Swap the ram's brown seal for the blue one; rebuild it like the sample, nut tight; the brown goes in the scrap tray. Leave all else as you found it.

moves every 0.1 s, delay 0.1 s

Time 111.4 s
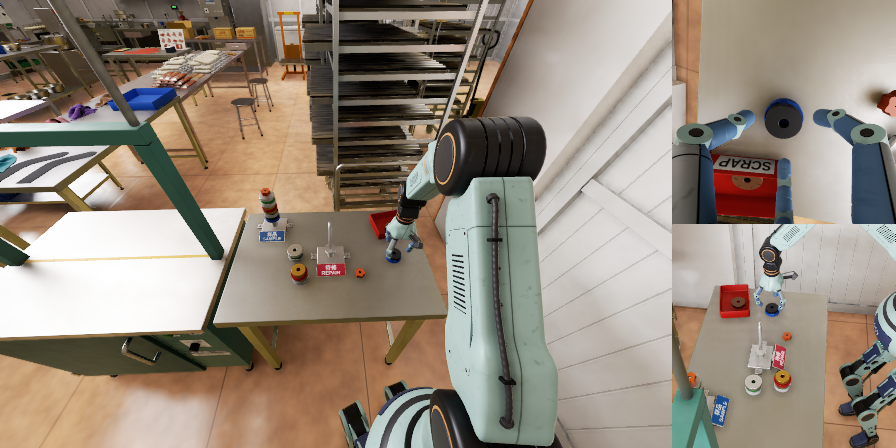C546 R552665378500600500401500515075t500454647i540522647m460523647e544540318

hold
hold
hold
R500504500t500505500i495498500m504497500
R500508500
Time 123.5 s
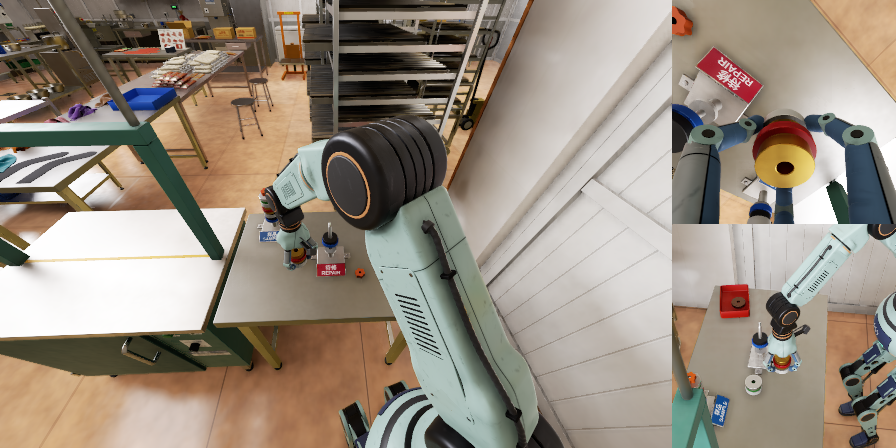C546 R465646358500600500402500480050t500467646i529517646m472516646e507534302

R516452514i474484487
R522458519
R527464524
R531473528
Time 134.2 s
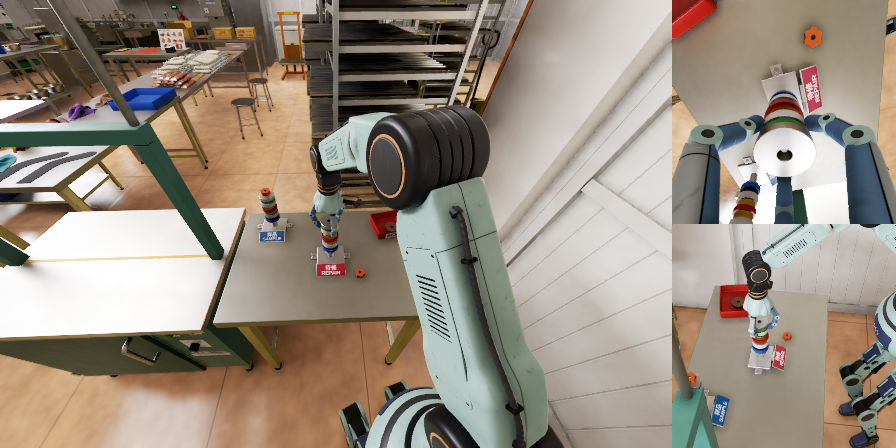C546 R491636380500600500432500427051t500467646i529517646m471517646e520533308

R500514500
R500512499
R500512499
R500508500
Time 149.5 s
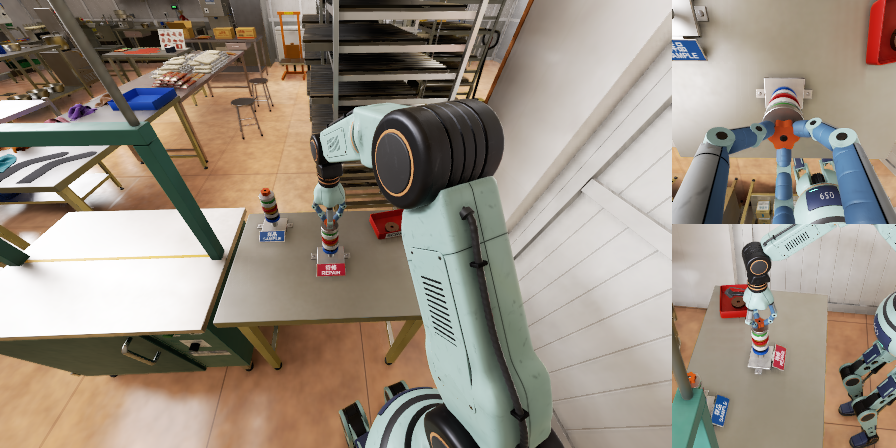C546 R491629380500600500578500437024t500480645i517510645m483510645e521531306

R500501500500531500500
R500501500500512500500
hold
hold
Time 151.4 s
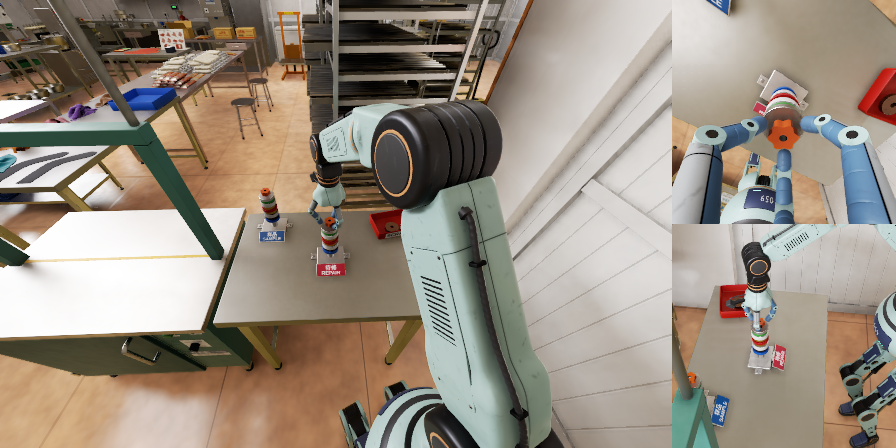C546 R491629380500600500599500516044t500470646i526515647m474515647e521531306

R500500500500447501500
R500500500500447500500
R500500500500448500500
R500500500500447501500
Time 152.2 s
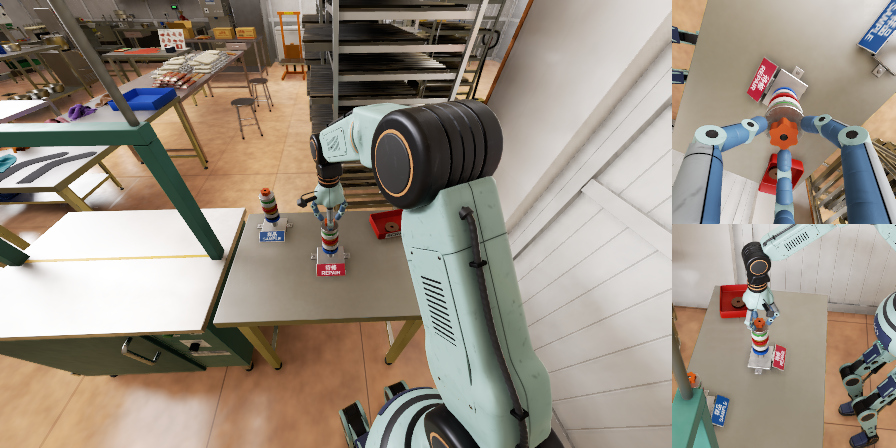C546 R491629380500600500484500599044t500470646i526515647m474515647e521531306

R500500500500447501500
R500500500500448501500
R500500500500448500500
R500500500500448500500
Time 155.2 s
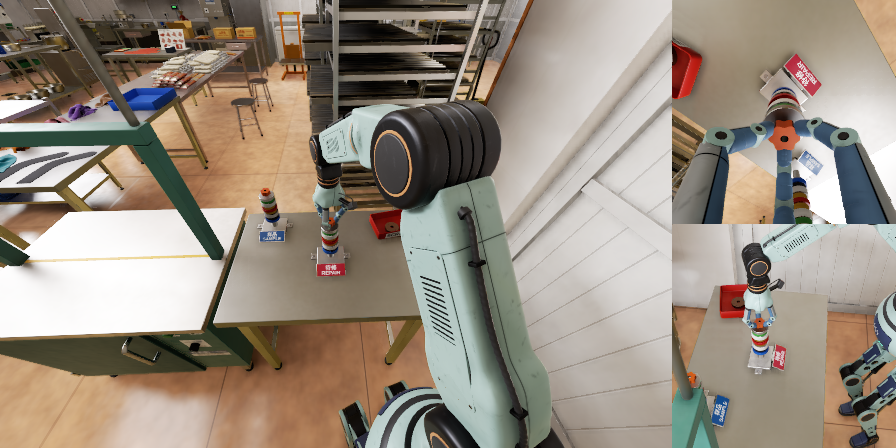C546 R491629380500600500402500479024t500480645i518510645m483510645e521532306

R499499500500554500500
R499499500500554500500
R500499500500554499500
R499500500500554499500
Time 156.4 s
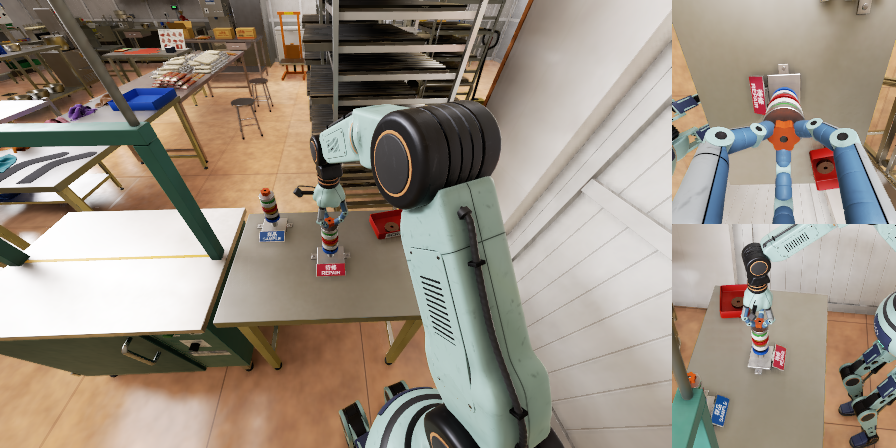C546 R491630380500600500559500581024t500480645i517510645m483509645e521532306

R499499501500554500500
R500499501500554500500
R500499501500554500500
R500500501500553499500
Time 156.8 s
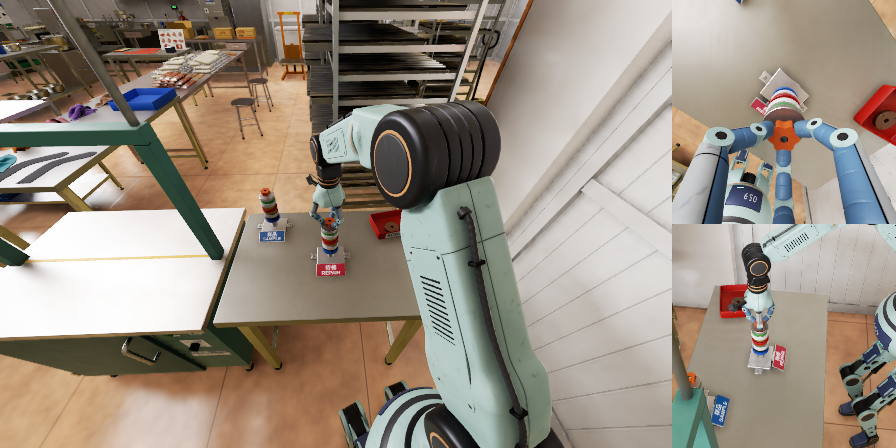C546 R491630379500600500600500502024t500480645i517510645m483509645e521532306

R500499501500554499500
R500499501500554500500
R500499501500550500500
R500499501500532500500i464478469m537481470
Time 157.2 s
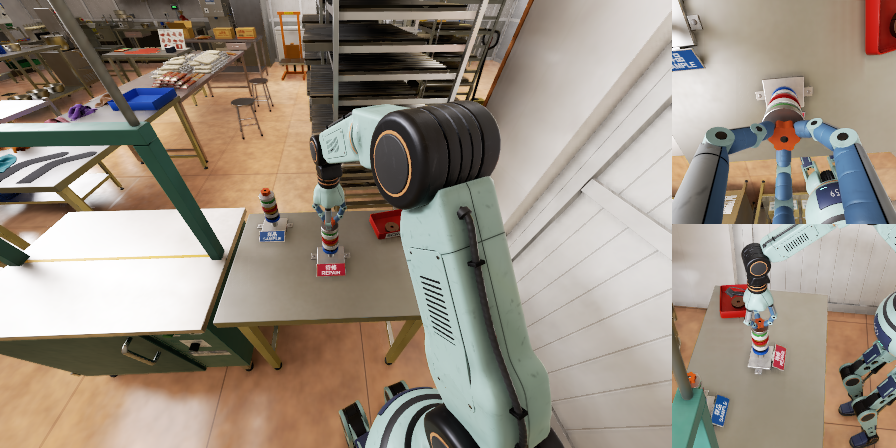C546 R491630380500600500571500430024t500480645i517511645m483510645e521532306

R500499501500511500500
hold
hold
Rt500515493i479488488m521489488
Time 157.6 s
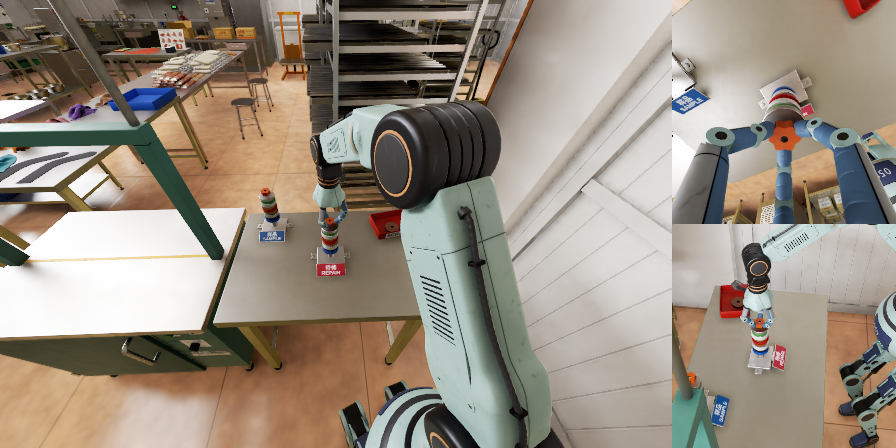C546 R491630380500600500557500418024t500481645i517510645m483510645e521532306

R500498501t500499500i499500500m501500500
Rt500498500i501501500m498501500
Rt500496500i503501500m497502500
Rt500493501i506503500m494503500
R500500500500499500500t500493501i507503500m493503500
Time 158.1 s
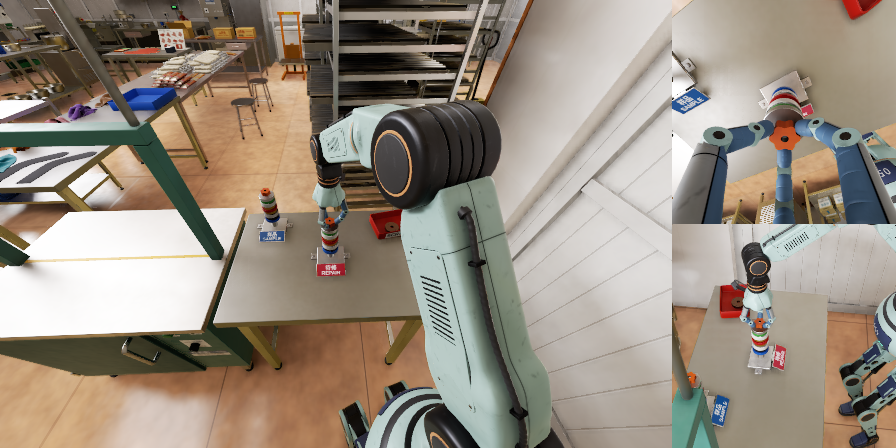C546 R491629380500600500557500418030t500478645i520512646m480512646e521532306

R500500500500493500500t500495501
R500500500500485500500m497501501
R500500500500469500500
R500500500500455500500t500499500
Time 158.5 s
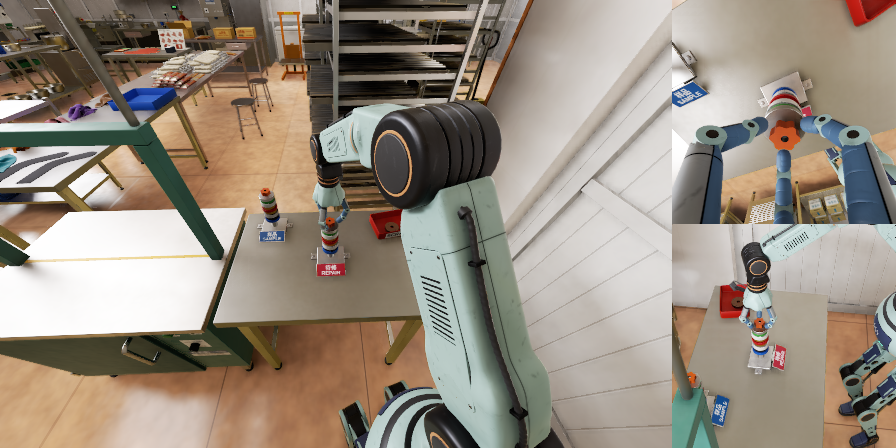C546 R491629380500600500566500425044t500471646i526515646m474515646e521532306

R500500500500449500500
R500500500500448501500
R500500500500447501500
R500500500500447501500
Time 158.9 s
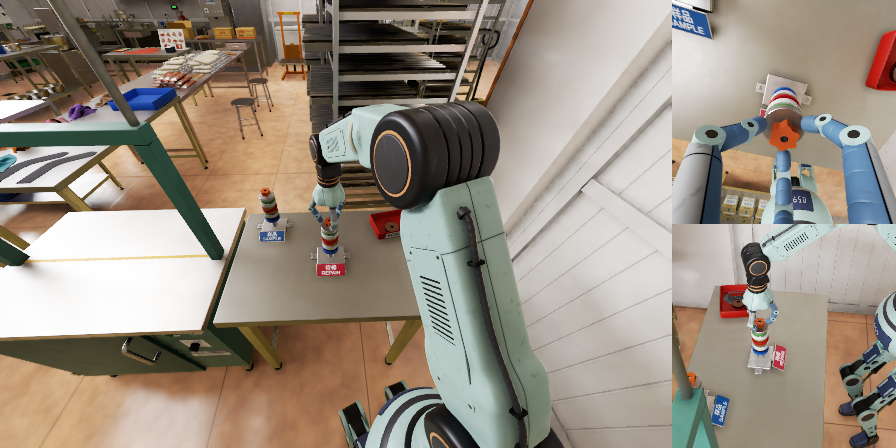C546 R491629380500600500599500487045t500470646i527515646m473515647e521532306

R500500500500447500500
R500500500501448500500
R500500500500448501500
R500500500500447501500
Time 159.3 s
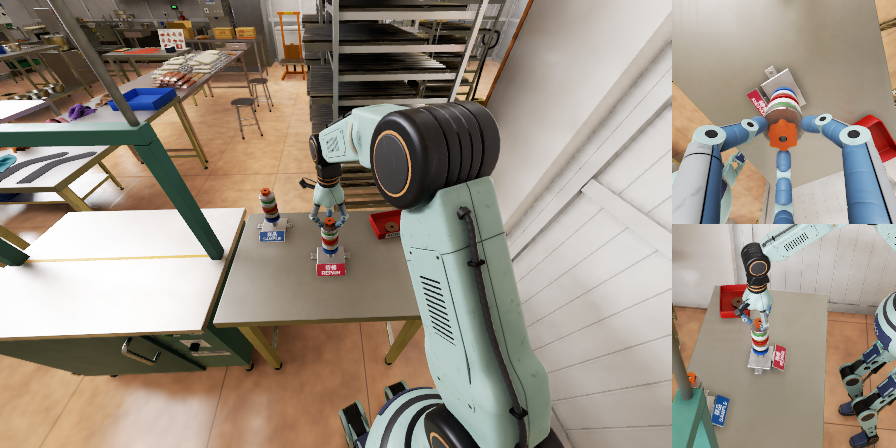C546 R491629380500600500580500560045t500470646i527515646m473515647e521532306

R500500500500448500500
R500500500500448500500
R500500500500447501500
R500500500500447501500
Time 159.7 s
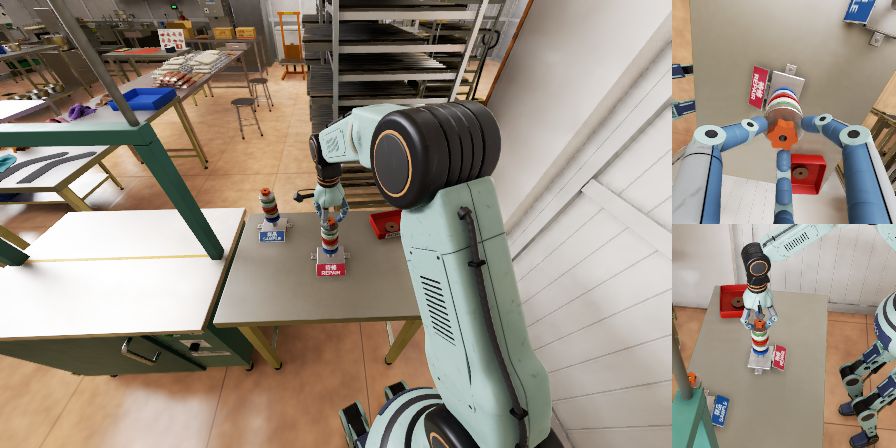C546 R491629380500600500513500599045t500470646i527515646m473515647e521532306

R500500500500447500500
R500500500500448500500
R500500500500447500500
R500500500500447500500
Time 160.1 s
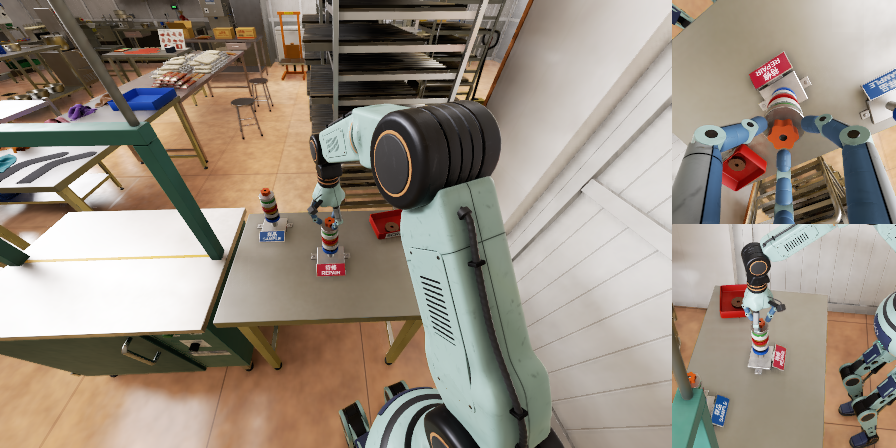C546 R491629380500600500431500573045t500470646i527515646m473515647e521532306

R500500500500448501500
R500500500500448501500
R500500500500447500500
R500500500500447500500
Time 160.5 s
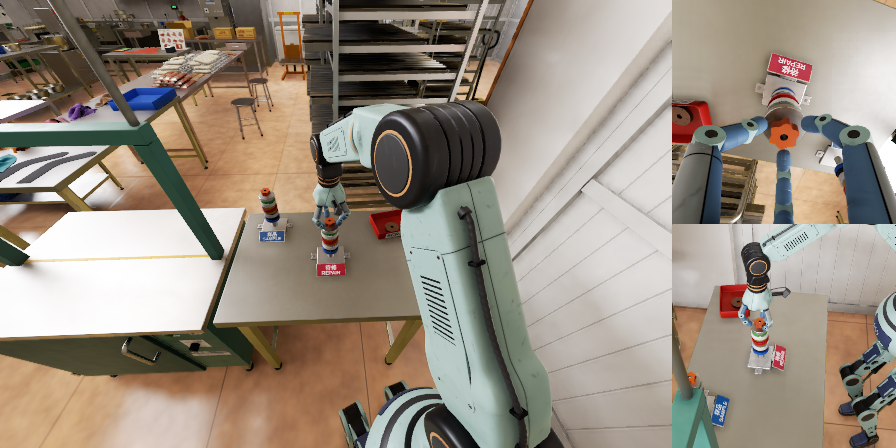C546 R491629380500600500401500513045t500470646i527515646m473515647e521532306

R500500500500448501500
R500500500500448501500
R500500500501447500500
R500500500501451500500
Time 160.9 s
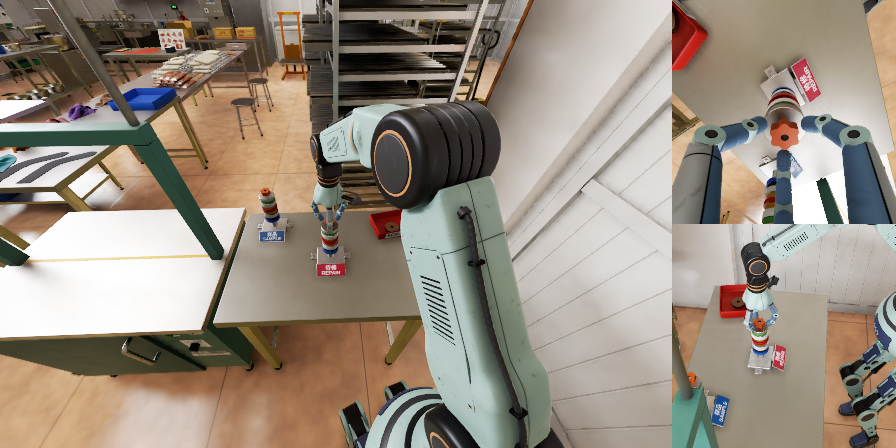C546 R491629380500600500427500431045t500470646i527515646m473515647e521532306

R500500500500470500500
R500500500500488500500
hold
hold
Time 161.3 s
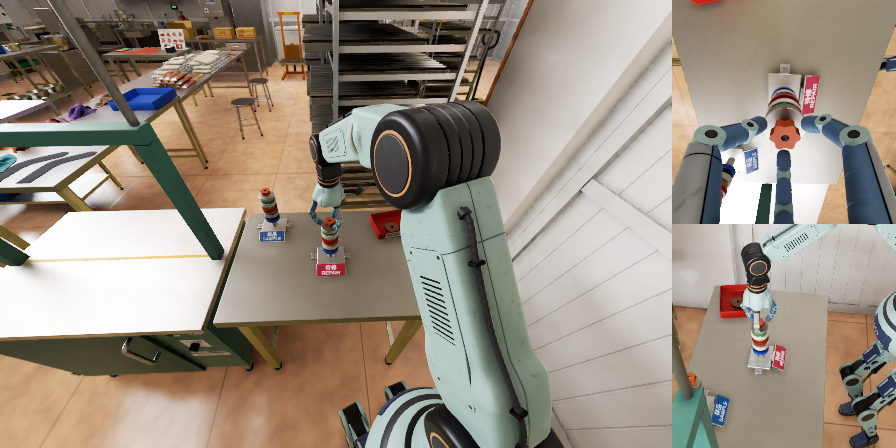C546 R491629380500600500458500409045t500470646i527515646m473515647e521532306

R500501500500502500500t500505501i496498501m506497500
Rt500511501i490495501m511494500
R500501500t500511500i490494500
Rt500505498i493496497m507496497
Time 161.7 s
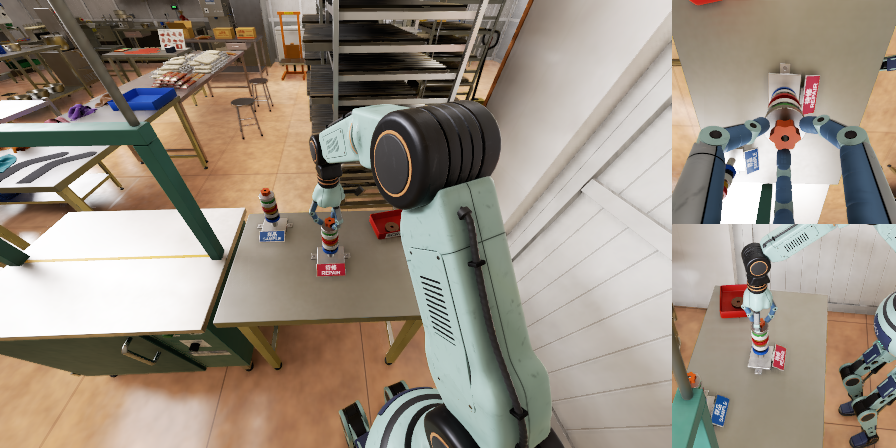C546 R491629380500600500457500410031t500477647i521512647m480511647e521532306

Rt500514493i482489490m518490490
R500500500500504500500t500522488i473484482m527485482
R500499500500523500500t500526485i468482477m532482477
R500499500500543500500t500528484i465481474m534480474
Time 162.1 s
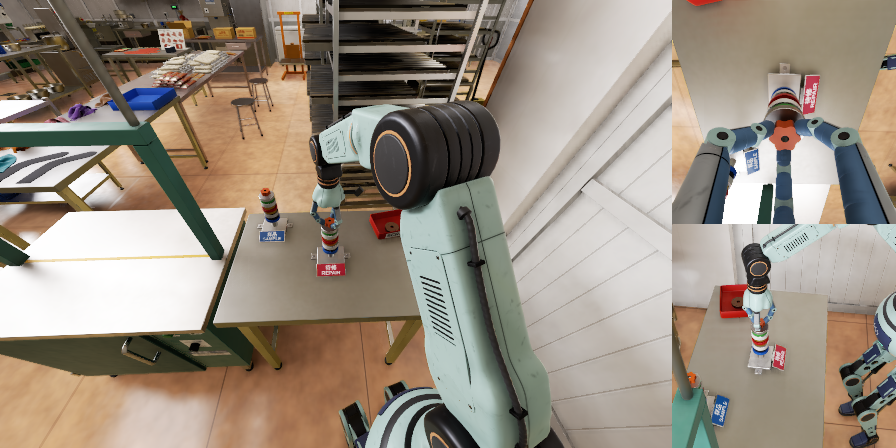C546 R491630380500600500454500411025t500480646i519510646m483510646e521532306

R500499500500552500500
R500499500500553500500t500527484
R500499500500554500500m532481475
R500499500500554500500
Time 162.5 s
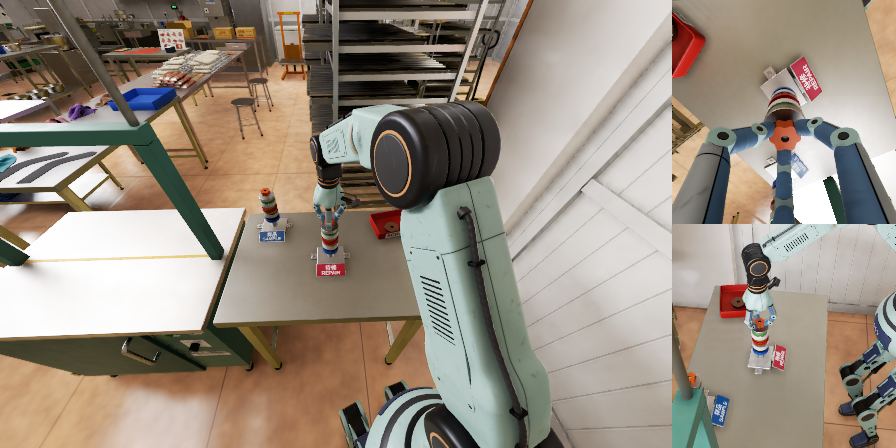C546 R491630380500600500404500471024t500481646i519510646m484510646e521532306

R499499500499555500500
R499499500499555500500
R499499500500554499500
R499499500500553499500
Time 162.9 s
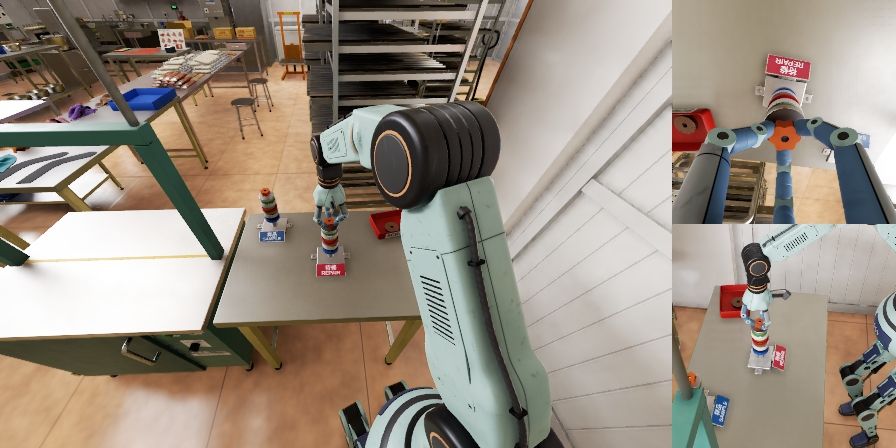C546 R491630380500600500409500541024t500481646i519510646m483509646e521532306

R499499500500554500500
R499499500500554500500i466482475
R499499501500554500500
R498499501500554500500
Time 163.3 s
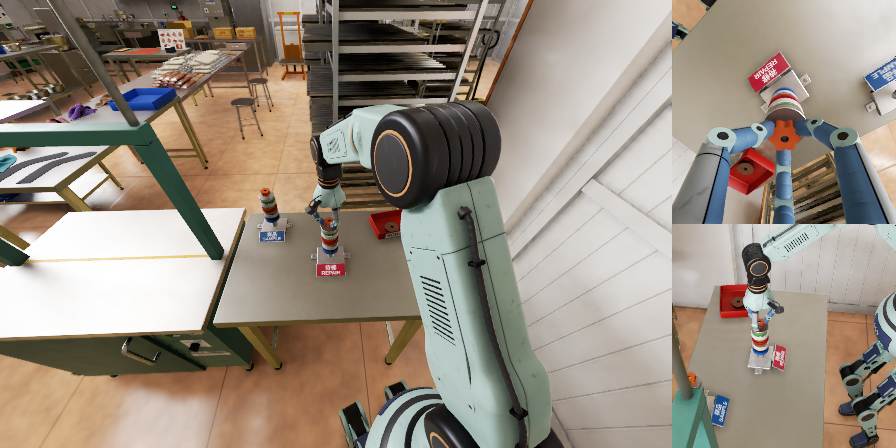C546 R491630379500600500475500597024t500480646i518510646m483509646e521532306

R499499501500554500500
R499499501500554499500
R499499501500554499500
R499499501500554500500
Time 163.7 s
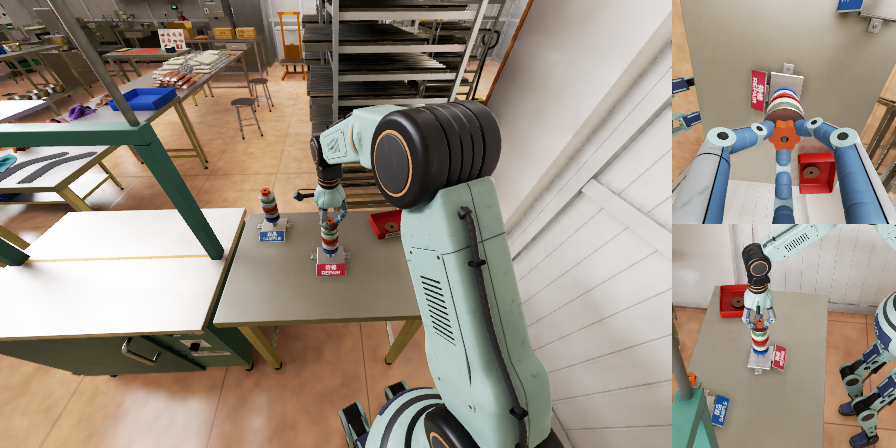C546 R491630379500600500553500585024t500481646i518510646m483509646e520532306

R499499502500554500500t500526485i468482476
R499499502500554500500
R500499502500554500500
R500499502500554499500
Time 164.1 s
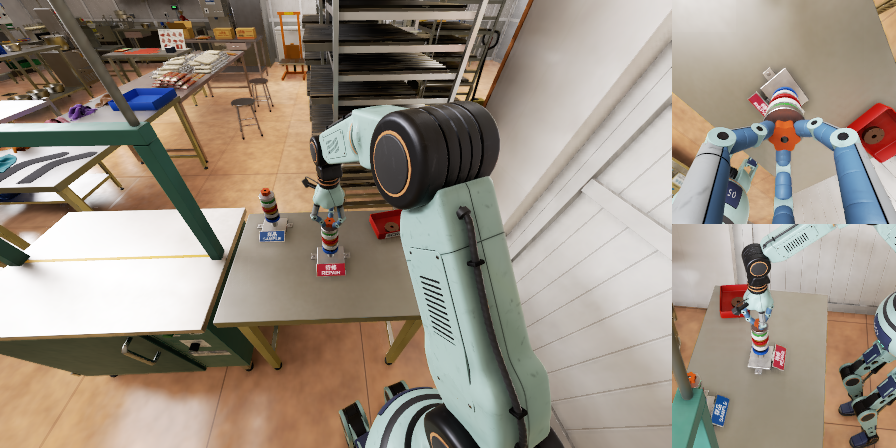C546 R491630379500600500595500531024t500481646i518511646m483509646e520532306

R500499501500554499500
R500499501500554500500
R500499501500554500500
R500499501500550499500
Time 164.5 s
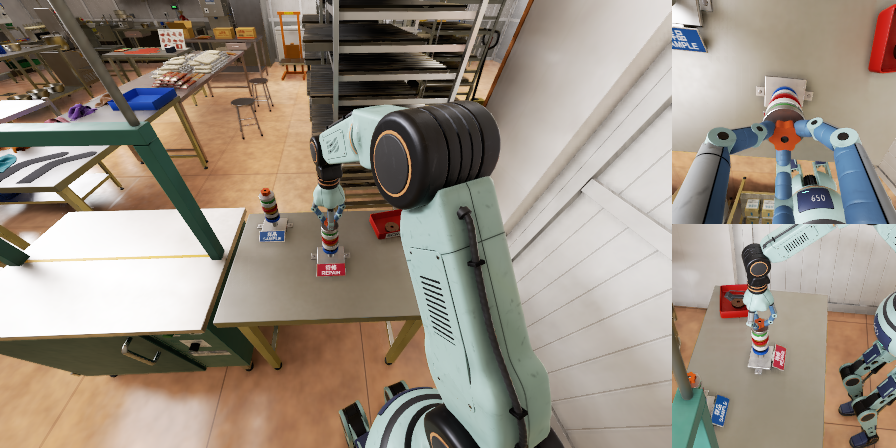C546 R491630379499600500582500443024t500481646i518511646m483509646e521532306

R500499501500531499500
R500499501500511500500
hold
R501499501500500500500
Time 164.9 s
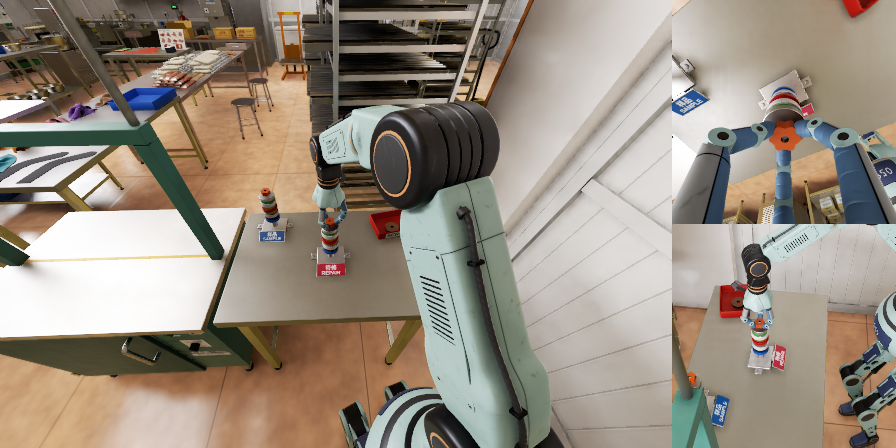C546 R491630380500600500556500417024t500481646i518511646m483509646e521532306

Rt500520490i474485484m526485483
R500498501t500507497i491494496m510495496
Rt500499500i501500500m499500500
Rt500497500i502501500m498501500
Rt500495500i504502500m497502500
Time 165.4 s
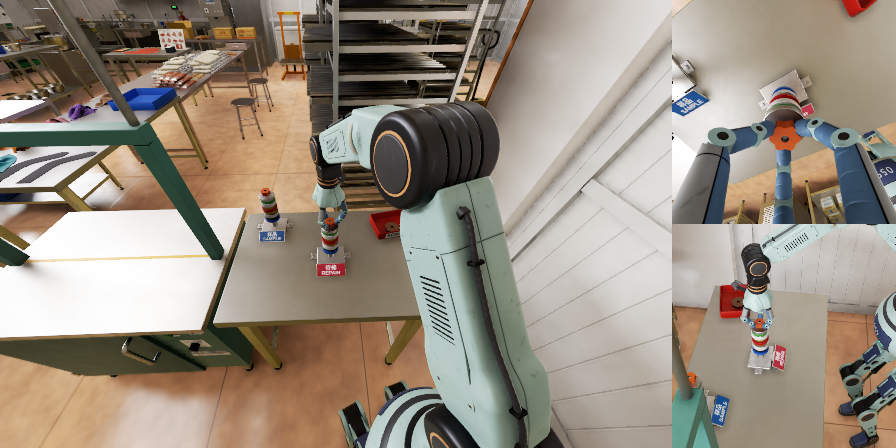C546 R491630380500600500555500417027t500480646i519511647m481510647e520532306

R501499500t500491500i507504499m493504499
R500499500500499500500i506503500m493505500
R500500500500493500500m495503500
R500501500500484500500m498501500
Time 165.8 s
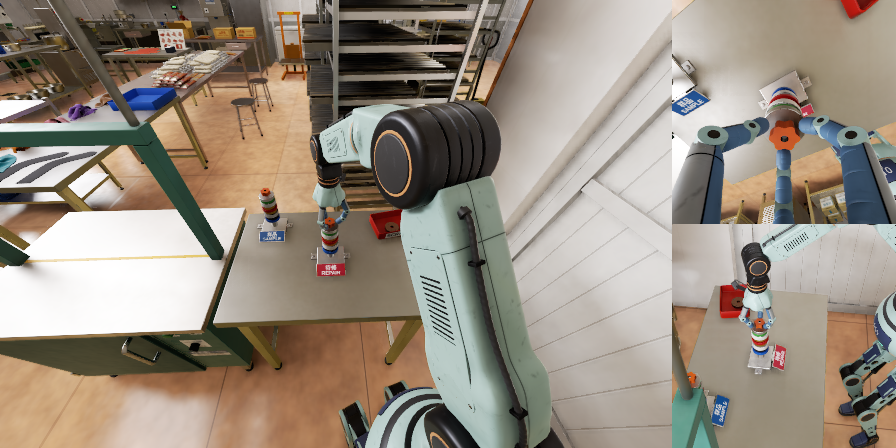C546 R491629380500600500556500417042t500471646i525515646m475514646e521532306

R500500500500469500500
R500500500500455500500
R500500500500449501500
R500500500500448501500
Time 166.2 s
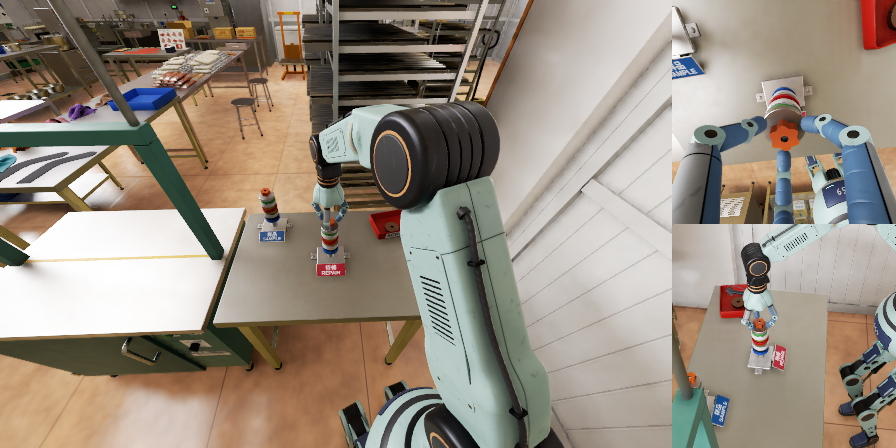C546 R491629380500600500590500457045t500470646i526515646m473515646e521532306

R500500500500448501500
R500500500500447500500
R500500500500448500500
R500500500500447501500
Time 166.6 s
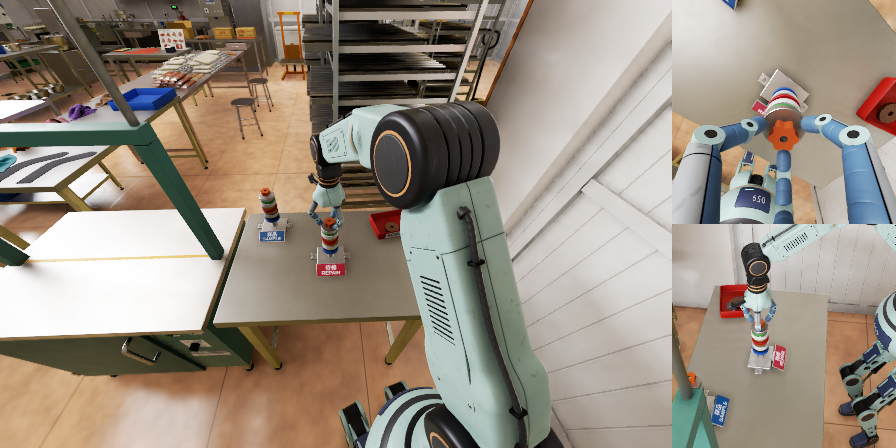C546 R491629380500600500597500524045t500470646i526515646m473515646e520532306

R500500500500448501500
R500500500500448501500
R500500500500448500500
R500500500500447500500
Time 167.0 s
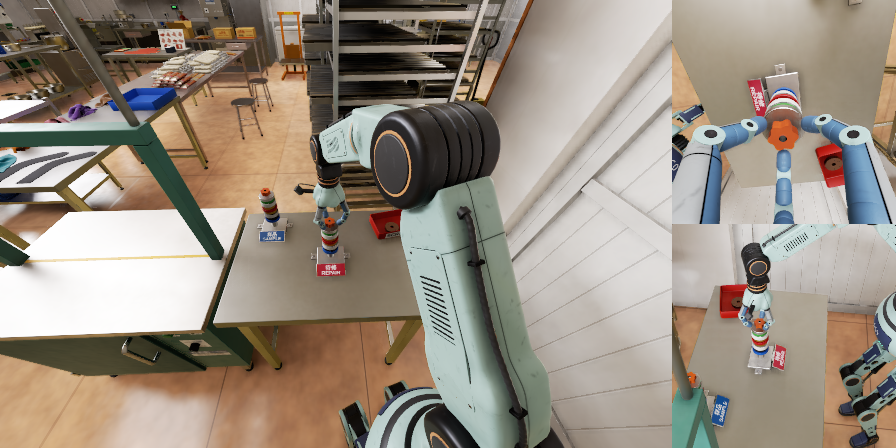C546 R491629380500600500552500586045t500470646i526515646m473515646e521532306

R500500500500447501500
R500500500500447501500
R500500500500447500500
R500500500500447500500
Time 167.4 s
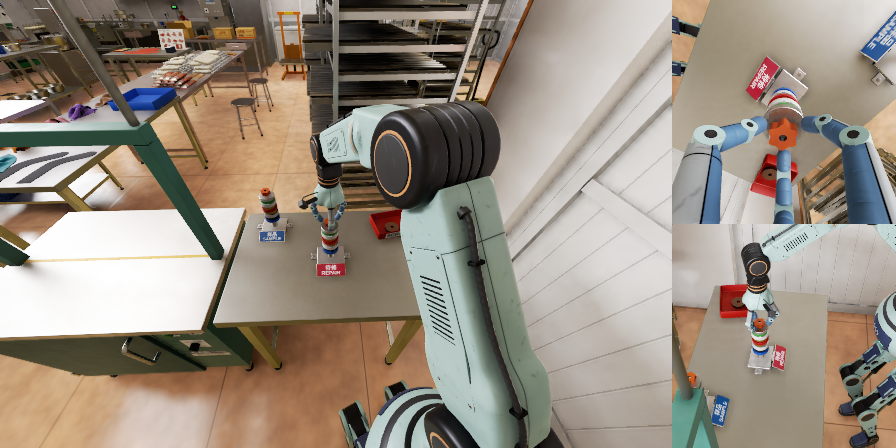C546 R491629380500600500466500594045t500470646i526515646m473515646e520532306

R500500500500448501500
R500500500500447501500
R500500500500447500500
R500500500501447500500
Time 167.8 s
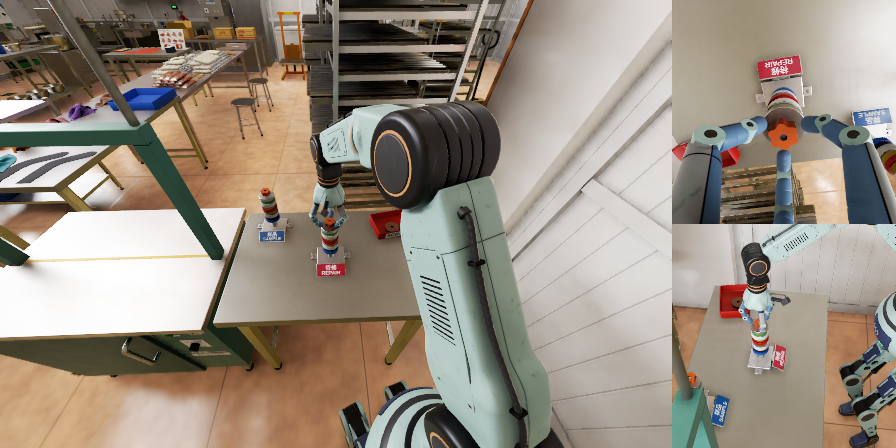C546 R491629380500600500409500542045t500470646i526515646m473515646e520532306

R500500500500448501500
R500500500500447501500
R500500500500448500500
R500500500500448500500
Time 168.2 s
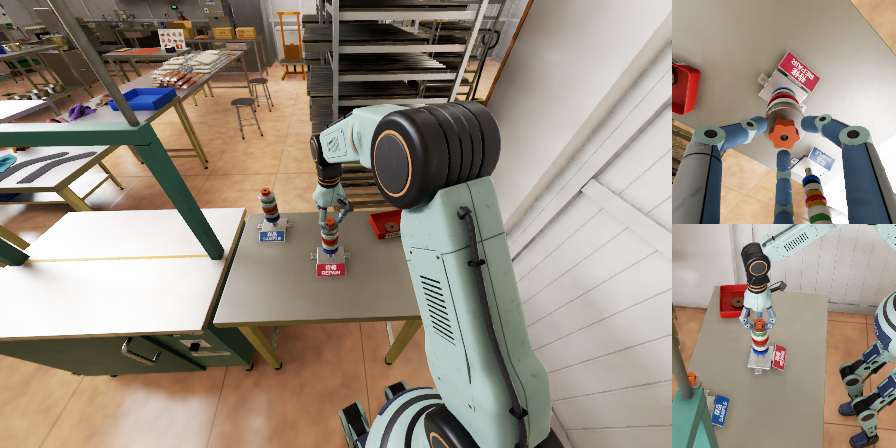C546 R491629380500600500403499475045t500470646i526515646m473515646e521532306

R500500500500447500500
R500500500501451501500
R500499500500470501500
R500500500500489500500
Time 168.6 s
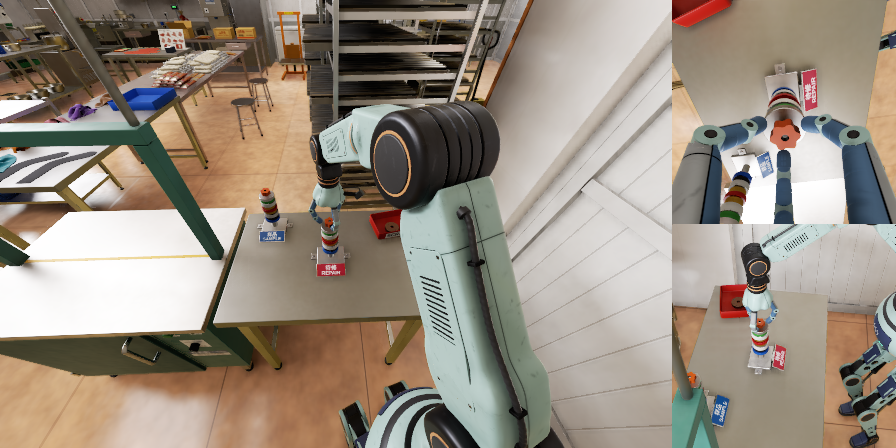C546 R491629380500600500447500415045t500470646i526515646m473515646e521532306

hold
hold
R500500500500500500500t500504500i496498500m504498500
R500501500
